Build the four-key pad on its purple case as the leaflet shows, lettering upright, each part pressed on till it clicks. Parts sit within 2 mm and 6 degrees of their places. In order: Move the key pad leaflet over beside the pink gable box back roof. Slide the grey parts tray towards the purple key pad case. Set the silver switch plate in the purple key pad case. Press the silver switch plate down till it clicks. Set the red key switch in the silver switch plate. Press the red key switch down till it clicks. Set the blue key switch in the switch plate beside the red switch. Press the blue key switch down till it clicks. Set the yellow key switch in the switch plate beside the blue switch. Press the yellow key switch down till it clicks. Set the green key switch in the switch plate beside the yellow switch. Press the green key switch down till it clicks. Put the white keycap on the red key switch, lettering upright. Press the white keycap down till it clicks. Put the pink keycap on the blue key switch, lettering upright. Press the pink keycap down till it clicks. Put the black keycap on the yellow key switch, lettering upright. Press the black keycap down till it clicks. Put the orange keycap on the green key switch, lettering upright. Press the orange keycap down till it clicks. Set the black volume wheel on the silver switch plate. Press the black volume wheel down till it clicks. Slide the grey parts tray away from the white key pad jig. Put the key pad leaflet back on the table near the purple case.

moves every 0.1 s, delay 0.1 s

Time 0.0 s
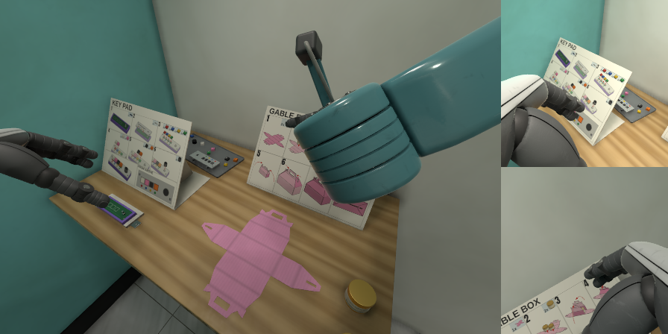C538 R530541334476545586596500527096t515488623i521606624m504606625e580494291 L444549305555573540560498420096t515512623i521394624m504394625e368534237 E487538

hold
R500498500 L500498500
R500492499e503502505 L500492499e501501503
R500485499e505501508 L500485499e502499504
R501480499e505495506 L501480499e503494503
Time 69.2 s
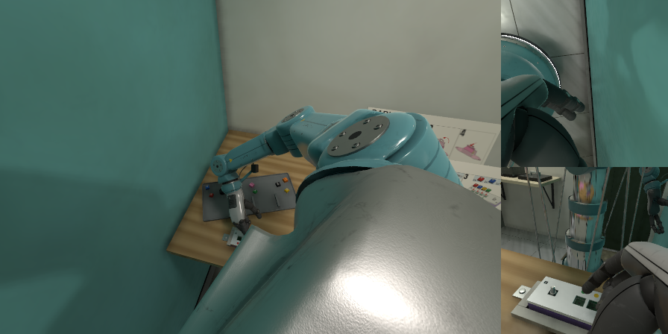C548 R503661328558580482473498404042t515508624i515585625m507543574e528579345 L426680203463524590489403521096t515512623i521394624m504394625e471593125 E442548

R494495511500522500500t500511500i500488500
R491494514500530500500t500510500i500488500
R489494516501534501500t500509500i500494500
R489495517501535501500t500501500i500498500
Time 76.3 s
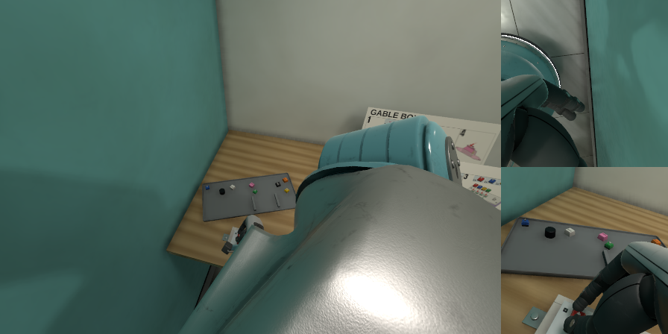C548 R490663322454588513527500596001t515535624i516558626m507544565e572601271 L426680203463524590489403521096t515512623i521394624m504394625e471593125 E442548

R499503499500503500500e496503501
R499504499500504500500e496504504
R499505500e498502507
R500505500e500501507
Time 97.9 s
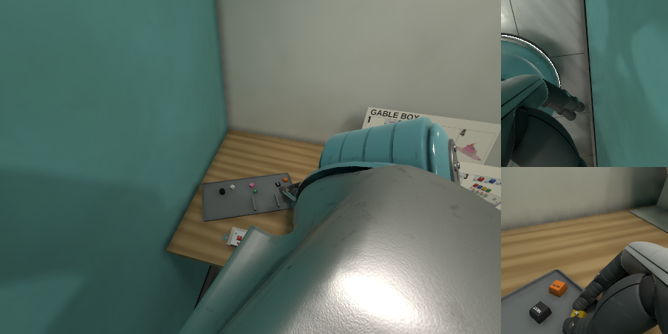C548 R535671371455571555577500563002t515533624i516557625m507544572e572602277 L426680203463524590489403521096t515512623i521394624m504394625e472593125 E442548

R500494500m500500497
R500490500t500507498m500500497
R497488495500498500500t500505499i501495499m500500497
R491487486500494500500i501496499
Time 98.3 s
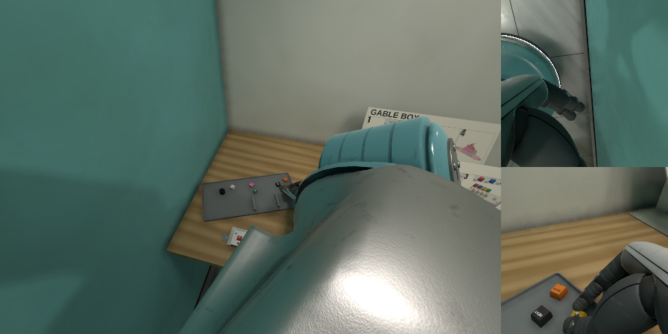C548 R535668371455571555577500563002t515534624i516557626m507544568e573602276 L426680203463524590489403521096t515512623i521394624m504394625e472593125 E442548

R484487475500491500500
R477488466500488500500m500500501e512488483
R473490460500486500500e511487482
R472493458500485501500e508489480
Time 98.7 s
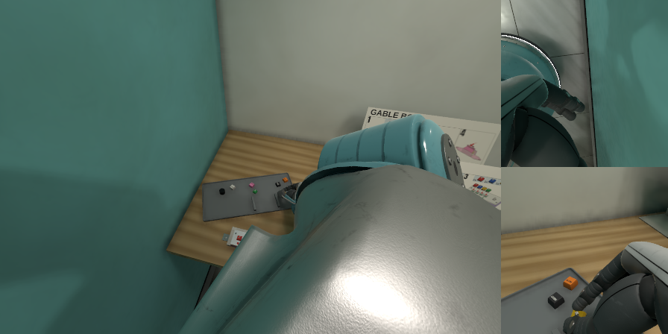C548 R528662361449571549569499572002t515534624i516558626m507544567e578597271 L426680203463524590489403521096t515512623i521394624m504394625e472593125 E442548

R472495458500485501500i501494498e505491480
R472497458500486500500e502492481
R471499458500486500500t501507498i501493498m500500499e500494482
R471502458500485501500i500494498m500500498e499495483
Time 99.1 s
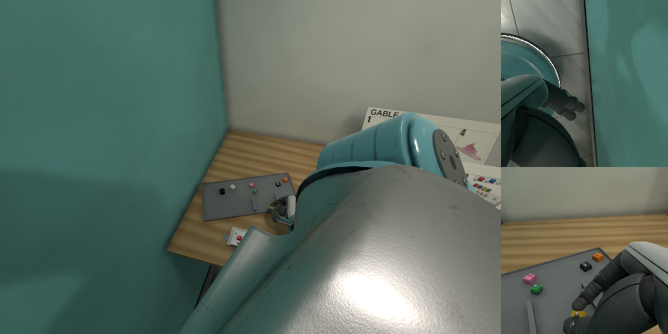C548 R516660343440571537552499585002t515534625i517557626m507544568e580593262 L426680203463524590489403521096t515512623i521394624m504394625e471593125 E442548

R473504460500486501500i500493498e498496485
R475506463500487500500i501494498e500497495
R479507470500489500500t501506499e504499507
R486507481499492501500t501505499i501495499m500500501e506500515
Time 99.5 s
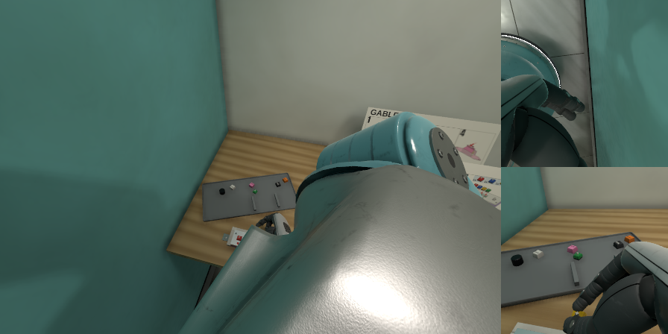C548 R504662325434571524534499594001t515534624i516557626m507544566e579592257 L426681203463524590489403521096t515512623i521394624m504394625e471593125 E442548

R493505490499496501500e505500513
hold
R500500499500499500500m500500501
hold
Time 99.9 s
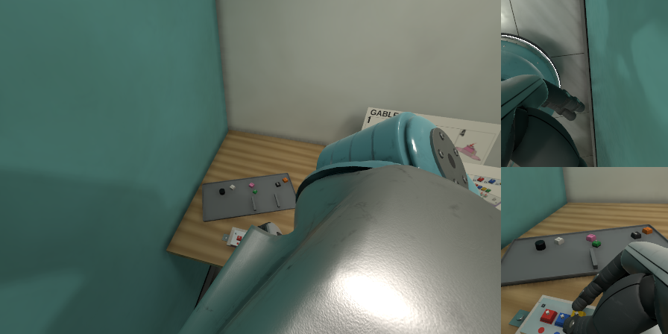C548 R499664319432570519527500596002t515534625i516557626m507544567e581592261 L426681203463524590489403521096t515512623i521394624m504394625e471593125 E442548

hold
hold
R500503500500503500500e497503500
R499505500500506500500e495506500
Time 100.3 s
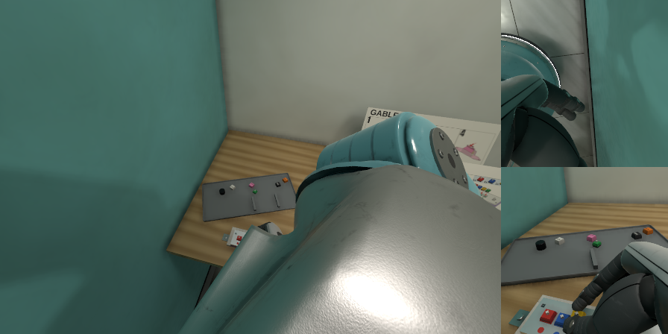C548 R500664319432571519527500596002t515534625i516557626m507544567e581592261 L426681203463524590489403521096t515512623i521394624m504394625e471593125 E442548

R499505501e497505503
R500504501e500503507
R500504501e501501509
R500504500e501501508
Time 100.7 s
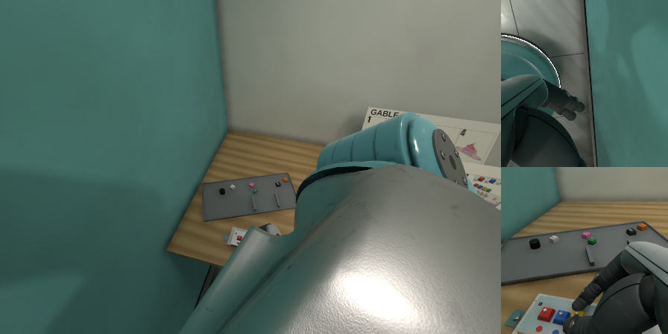C548 R500665320433571522531500595002t515534625i516557626m507544567e580593262 L426680203463524590489403521096t515512623i521394624m504394625e472593125 E442548

Re501501505
hold
hold
Ri501494498
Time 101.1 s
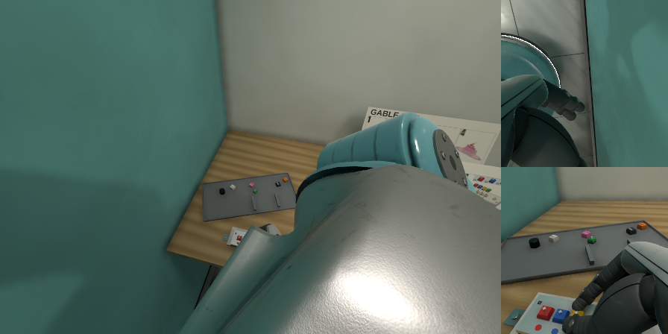C548 R499666320433570522531500595002t516534625i516557626m507544567e580594265 L426680203463524590489403521096t515512623i521394624m504394625e472593125 E442548

Rt500504499i500495498
Rt500501500i500498500
Rt500499500i500501500
Rt500499500i500502500
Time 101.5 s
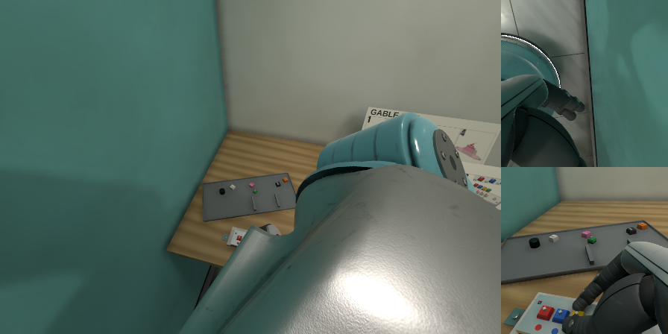C548 R499666320433570522531500595002t516533625i516558626m507544568e580594265 L426680203463524590489403521096t515512623i521394624m504394625e472593125 E442548

Rt500498500i500502500
Rt500497500i500503500
Rt499493500i499508500m500500501
Rt499489500i499513499m500499503
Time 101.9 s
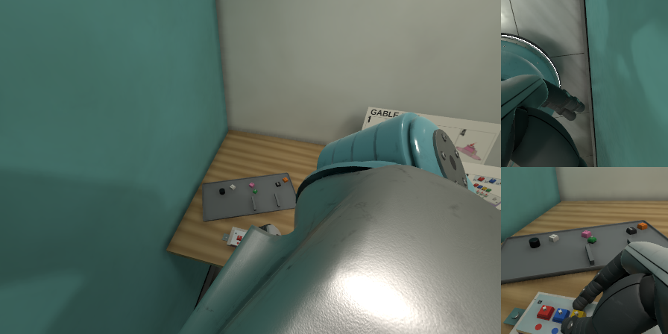C548 R499666320433570522531500595005t517532625i516559626m507544568e580594265 L426680203463524590489403521096t515512623i521394624m504394625e472593125 E442548

Rt498489500i499512499m500500505
Rt498491499i499509499
R500500500t498494499m499500502
R500495499t499501500i500503500m499500502
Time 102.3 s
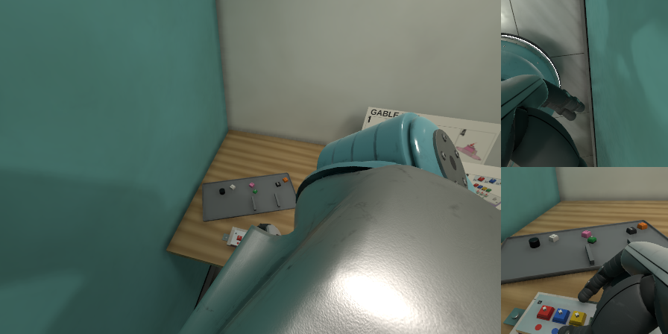C548 R499666320433571522531500595021t516522624i515572625m507544572e580594265 L426680203463524590489403521096t515512623i521394624m504394625e472593125 E442548

R499489496t500508500i501496500m500500501
R497491489t501511500i501493500m500500497e504496500
R495496483t500502501i500498501m500500501e502498504
R496502488i499501501e499501503
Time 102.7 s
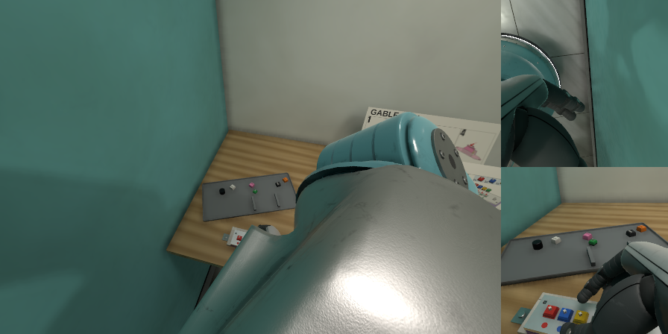C548 R499663316433571522531500595013t516528624i516569625m506544572e582592264 L426680203463524590489403521096t515512623i521394624m504394625e472593125 E442548

R499508496t500502500i500497500m500500502e497504501
R500511499t500499500i500498500m500500501e496505501
R500511499i500498500
R500510498
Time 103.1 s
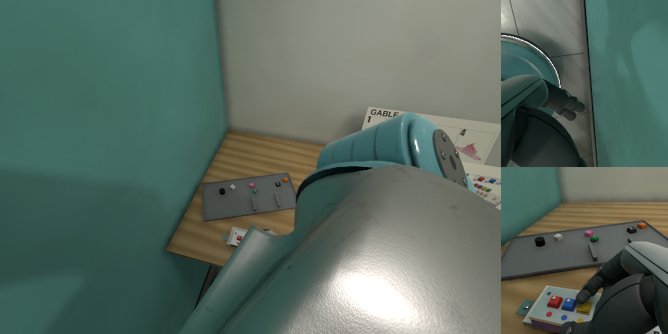C548 R498665315432570523531499595013t516527625i517568625m506543574e581593265 L426680203463524590489403521096t515512623i521394624m504394625e472593125 E442548

R500508498498500499500
R500500498
R502491498
R511485501i498499500e512486495
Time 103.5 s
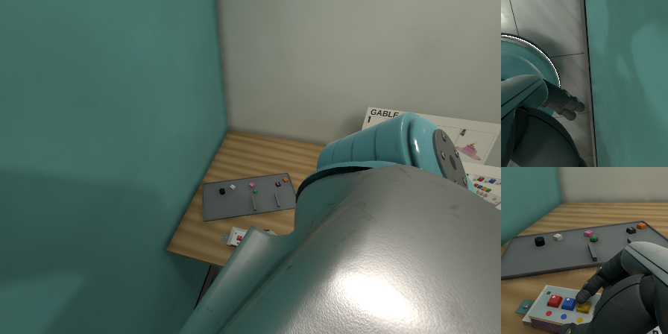C548 R498664314433571523531499595015t515526625i516569626m506543574e581593265 L426680203463524590489403521096t515512623i521394624m504394625e472593125 E442548

R521483504
R523487504
R518493504
R510497503
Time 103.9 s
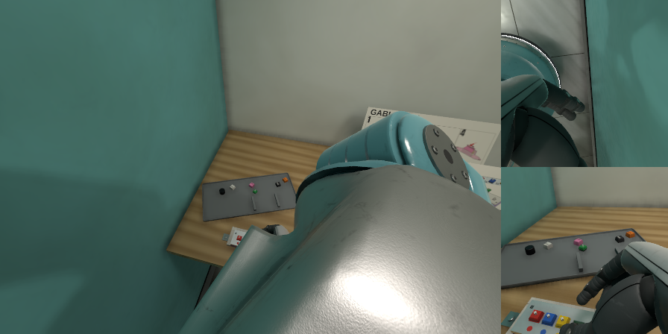C548 R506658316433571522531500595015t515526625i515568626m506543574e587586264 L426680203463524590489403521096t515512623i521394624m504394625e471593125 E442548

hold
hold
hold
R501496515500492499500
R501492532499482497500
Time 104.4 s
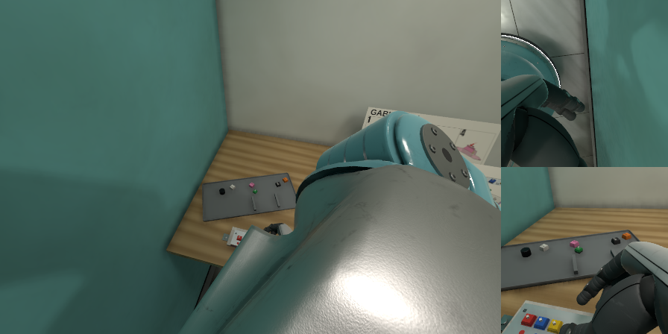C548 R508658316433571522531500595015t515526625i515568626m506543574e588584264 L426680203463524590489403521096t515512623i521394624m504394625e472593125 E442548

R500493548499473496500e517479571
R500496559500468495500e509478573
R499498563500465495500e498482569
R498499563501465496500
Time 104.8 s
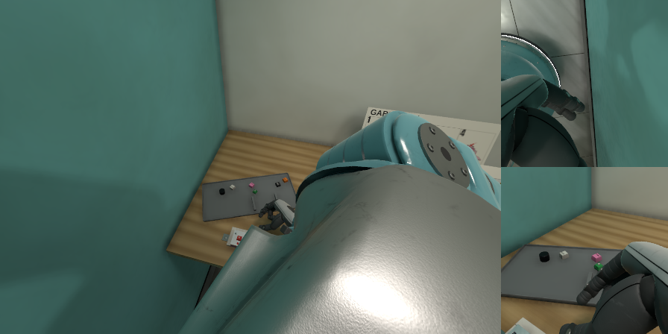C548 R508656334434575497495500600015t515526625i515568626m506543574e594577290 L426680203463524590489403521096t515512623i521394624m504394625e471593125 E442548

R497501563502465496500
R498504561502466495500e468509551
R499506553502470496500
R500508544502475496500
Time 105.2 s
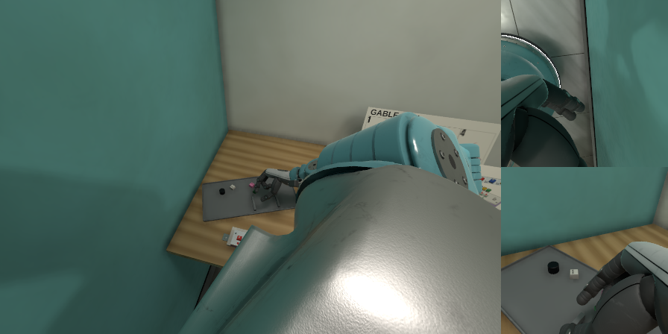C548 R507656360448579467446499584015t515526625i515568626m506543574e585576315 L426680203463524590489403521096t515512623i521394624m504394625e471593125 E442548

R500508535502480497500
R500507525502485498500
R499505514501491499500
hold
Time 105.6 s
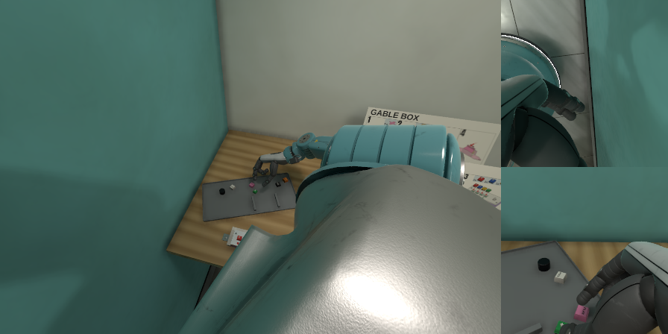C548 R508660375463581455423499563015t515526625i515568626m506543574e569583328 L426680203463524590489403521096t515512623i521394624m504394625e472593125 E442548

R500501501
hold
hold
R497504497500500499500
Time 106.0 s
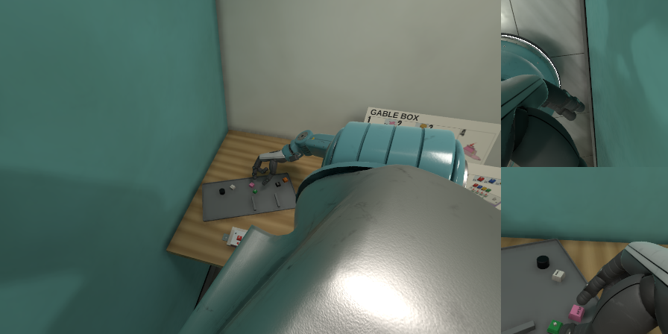C548 R508660376465582454421500561015t515526625i515568626m506543574e566584330 L426680203463524590489403521096t515512623i521394624m504394625e471593125 E442548

R495508494500499499500
R493512491
R492514490500499500500
R493516491500498500500
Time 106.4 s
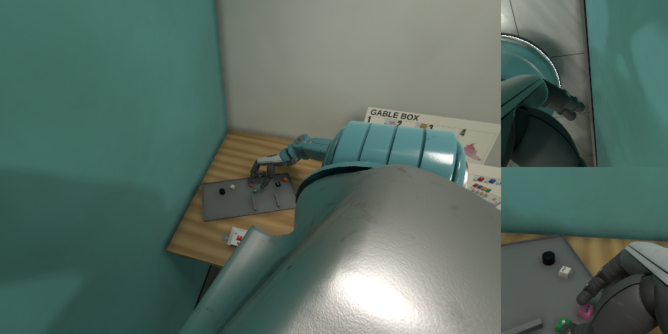C548 R506664374466582454420500560015t515526625i515568626m506543574e565585329 L426680203463524590489403521096t515512623i521394624m504394625e471593125 E442548

R495516495
R497513497
R499508499
hold
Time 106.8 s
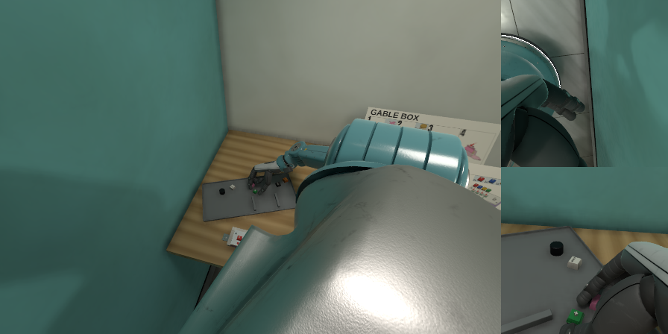C548 R504670371466582453419500559015t515526625i515568626m506543574e560589328 L426680203463524590489403521096t515512623i521394624m504394625e472593125 E442548

R500501500500499499500
hold
hold
Rt499504500i500496500
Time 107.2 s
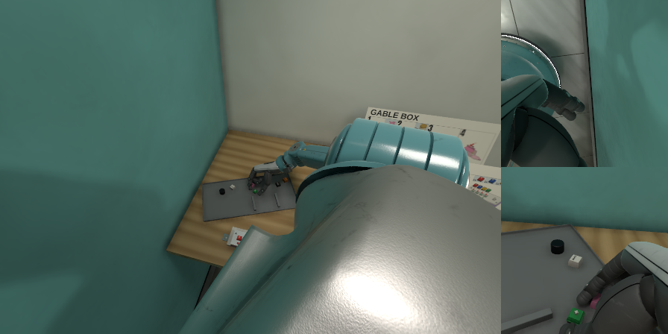C548 R504670371467582453419501558015t516526625i515568626m506543574e559590329 L426680203463524590489403521096t515512623i521394624m504394625e472593125 E442548

Rt499506500i500494500
Rt500506500i501494500
Rt500505500i501493500
Rt500505500i501494500
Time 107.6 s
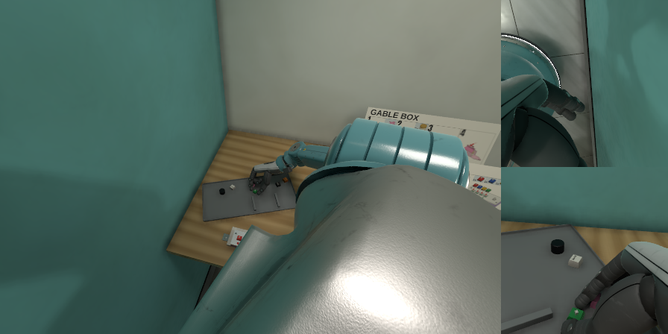C548 R504670371467582453419501558007t516531625i516562626m506543574e559590329 L426680203463524590489403521096t515512623i521394624m504394625e471593125 E442548

Rt499505500i500494500
Rt499502499i500497499
Rt500506498i501494498m500500499
Rt500508497i501492497m500500497
R500498500t500506498i501495498
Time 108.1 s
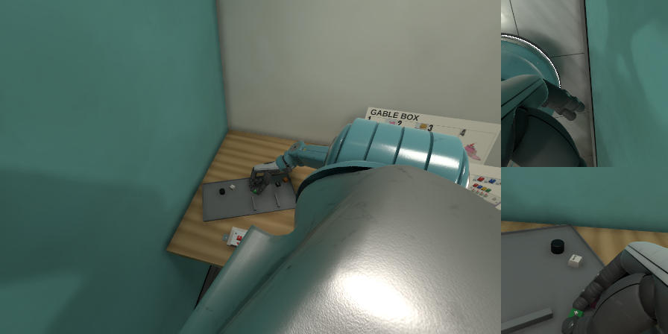C548 R504670371468582453419501558003t516533625i516558626m506543574e559590329 L426680203463524590489403521096t515512623i521394624m504394625e471593125 E442548

R500495500t500504499i501496499m500500497
R500492500m500500497
R501490498500502500500i500496499m500500497
R501487488501509500500
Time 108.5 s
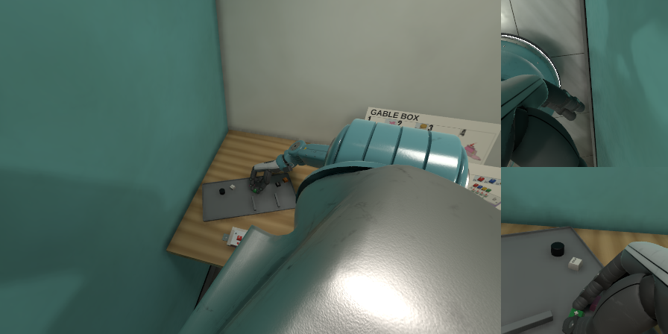C548 R504669371467582453419501558002t515533625i516558626m506543570e561588329 L426680203463524590489403521096t515512623i521394624m504394625e471593125 E442548

R501486476500517500500
R502487463500523501500
R502489455500528501500
R501491450500531502500t501506498i501495498m500500499
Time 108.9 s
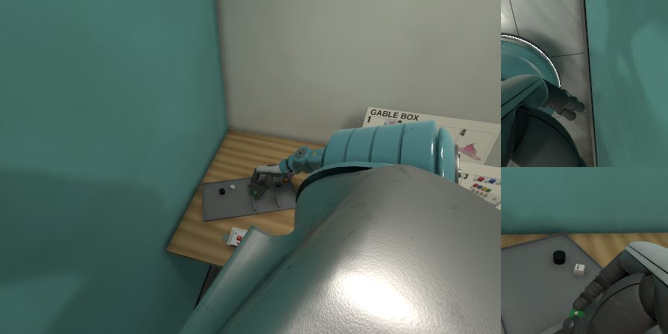C548 R504663362458583462433501575002t515533625i516558626m506544569e578580322 L426680203463524590489403521096t515512623i521394624m504394625e471593125 E442548

R500493448500532502500t501507498i501494498
R502497445500533501500t501508498i501493498m500501498
R503500444500534500500m500501498
R502503446500533500500m500500497
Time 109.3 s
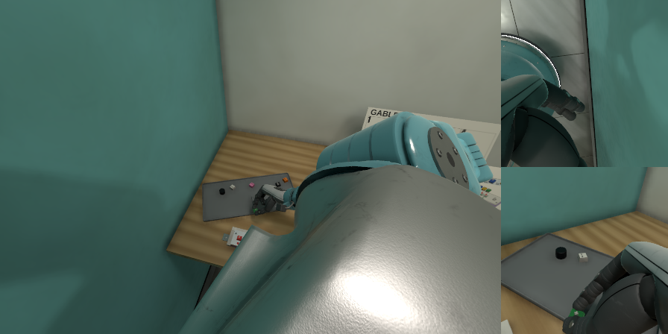C548 R504660344446582482469500595002t516534624i516558625m506544568e589573312 L426680203463524590489403521096t515512623i521394624m504394625e471593125 E442548

R500506450500530500500m500500498
R499508461500524500500t500506498i501494498e490528439
R499507475500516500500t500505499i501496499m500500501e489518461
R499505488500508500500e493509479
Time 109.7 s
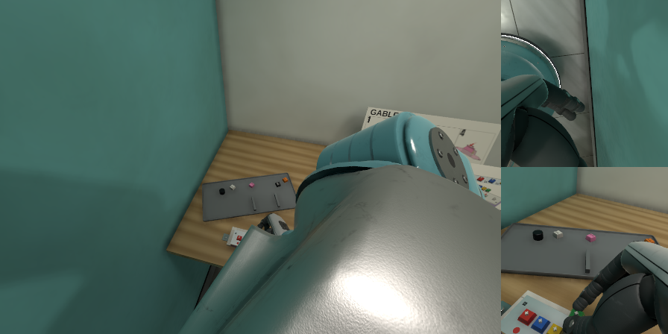C548 R504662321444582511519500598002t516534624i516558626m506545565e588587283 L426680203463524590489403521096t515512623i521394624m504394625e472593126 E442548

R500503496m500499502
hold
hold
R500500500500501500500
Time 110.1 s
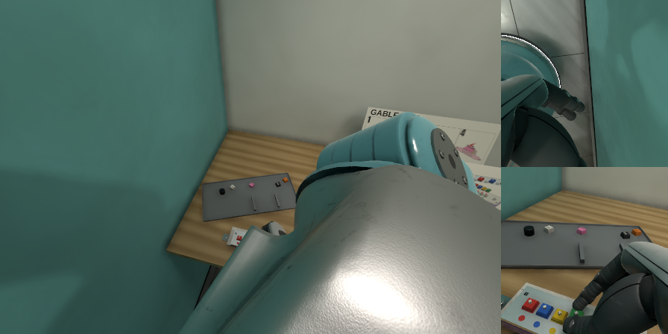C548 R504664318445582515526500597002t515534625i516558626m506544567e586589278 L426680203463524590489403521096t515512623i521394624m504394625e472593125 E442548

R500501500500503500500
R500503500500504500500
R500504500
R500505500
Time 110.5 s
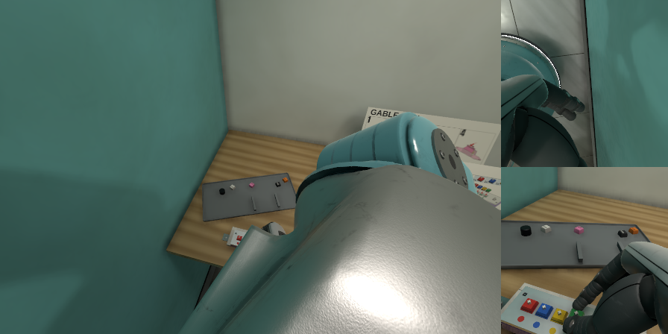C548 R504664318445582517529500596002t515534625i516558626m506543567e585590276 L426680203463524590489403521096t515512623i521394624m504394625e472593125 E442548

R500505500
R500504500
hold
hold
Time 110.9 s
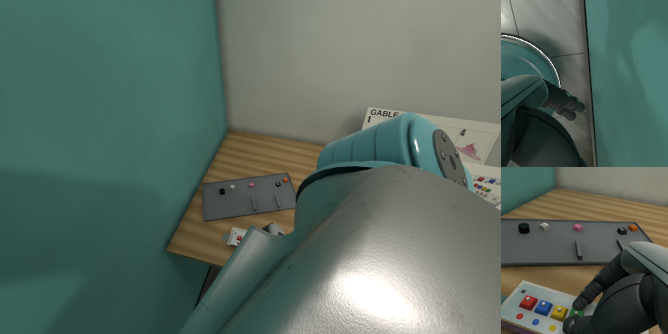C548 R504666318445582517530500595002t516534625i516558626m506543567e585591275 L426680203463524590489403521096t515512623i521394624m504394625e471593125 E442548

Rt500503499i500496499m500500501
Rt500501500i500499500m500500501
Rt500499500i500501500m500500499
Rt500498500m500500499
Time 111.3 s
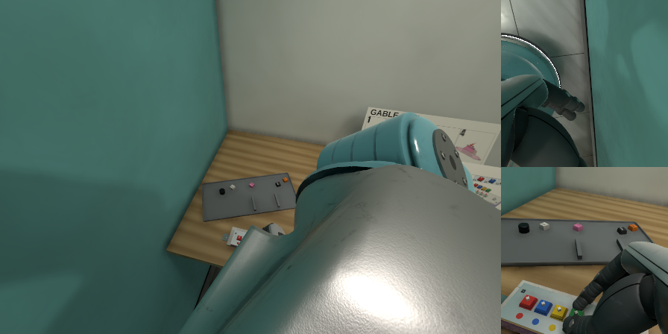C548 R504666318445582517530500595002t516534625i516558626m507543568e585591275 L426680203463524590489403521096t515512623i521394624m504394625e471593125 E442548

Rt500497500i500502500
Rt500497500i500503500
Rt499493500i499508500m500500501
Rt499490500i499511499m500500502
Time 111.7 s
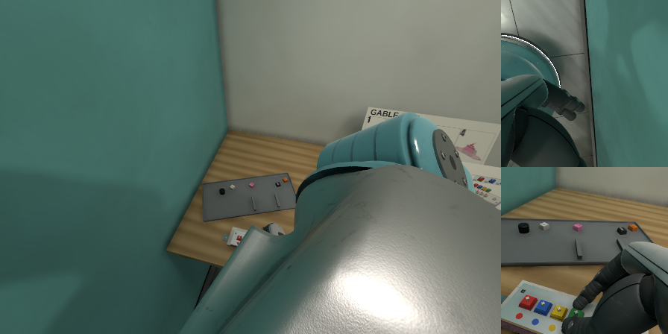C548 R504666318445582517530500595004t516533624i516560626m507544567e585591275 L426680203463524590489403521096t515512623i521394624m504394625e471593125 E442548

Rt499489500i499511499m500501504
Rt499491500i499509499m500501504
R500500499t498494500i499505500
R500495498t498500501i499499501m500499504
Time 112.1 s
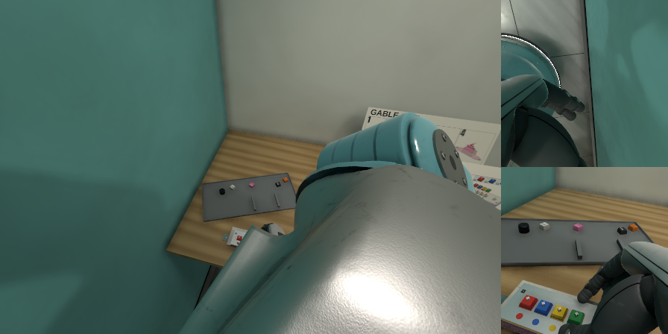C548 R504666318445582517530500595019t516524624i515571625m507544571e585591275 L426680203463524590489403521096t515512623i521394624m504394625e471593125 E442548

R499489497t499504501i500498501
R497490490i500496500
R495496484t501504499i501496499
R496503488t501508498i501492499m500500497
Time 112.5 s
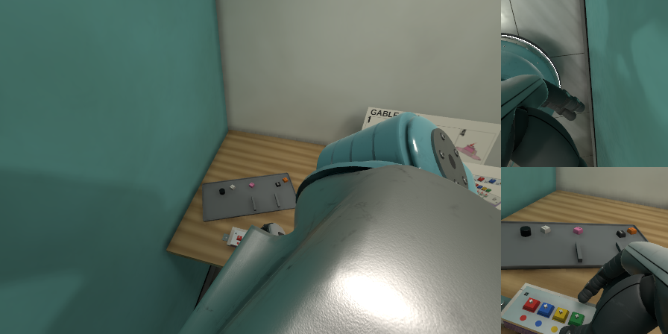C548 R503663316445582517530500595017t515525625i515571625m507543574e585590274 L426680203463524590489403521096t515512623i521394624m504394625e471593125 E442548

R498508496t500500499i500498500m500501500e496504500
R500511500
R500513499t499496501i499503501
R500513498
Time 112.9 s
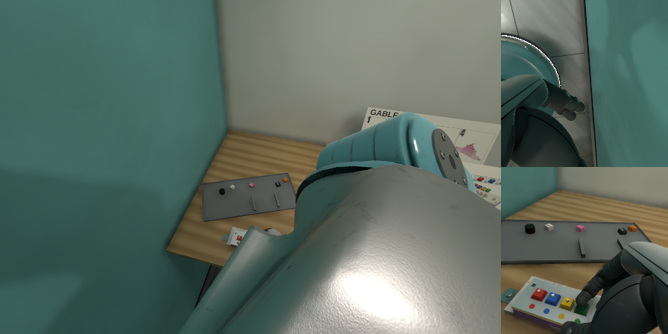C548 R502664314445582518530499595012t515527624i516565624m507544574e584591272 L426680203463524590489403521096t515512623i521394624m504394625e471593125 E442548

R499511498i498505502
R499503498
R501494498i497506502
R509487502i497506502
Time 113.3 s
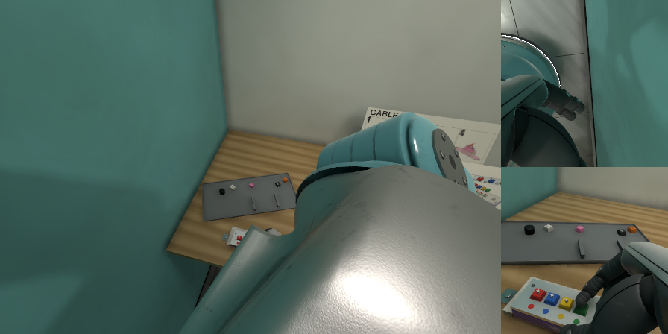C548 R502664313445582519530499595015t515525624i516566625m507544574e584591272 L426681203463524590489403521096t515512623i521394624m504394625e471593126 E442548

R517481506i499502500
R519484506i501498499e517480510
R515490505
R508495503
